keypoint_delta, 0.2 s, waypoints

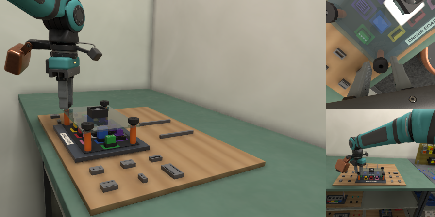R -252 165 707, 0 100 0, 5 0 -100, 33. Camera 256, 1 23 97, 100 -5 0

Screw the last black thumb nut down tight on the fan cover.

R500500500501501481500501519
